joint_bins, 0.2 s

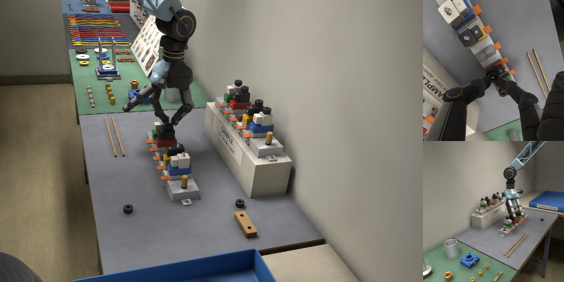R joints 55 41 36 106 -32 44 -125, 629 -297 139, 0 2 -100, -54 84 2, 9, tips 0 -17 176, 30 124 157, 0 14 178, -30 125 157. Torso joints 530. Camera -73 -1199 681, 62 63 -47, 74 -66 9

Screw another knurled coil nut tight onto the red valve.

138 134 143 129 109 135 66 14 128 128 128 128 128 128 128 128 128 128 128 128 128
